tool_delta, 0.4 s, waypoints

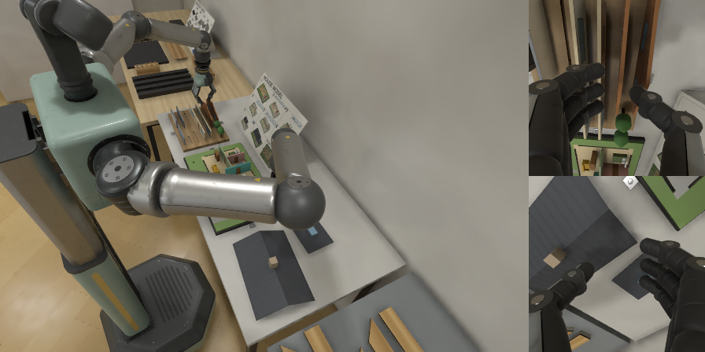R 93 835 611, 0 100 0, 26 0 97, 49, tips 0 -34 145, 23 32 146, 0 33 147, -23 33 147. L -244 877 1322, -3 100 -2, 90 3 43, 27, tips 0 23 145, 23 -21 147, 0 -21 147, -23 -21 146. Base. Camera 995, 5 73 68, 100 -7 0

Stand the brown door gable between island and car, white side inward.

R500500500t500500500i500500500m500500500r500500500 L501501517500500500490t500495500i500505500m500505500r500504500 B500500500
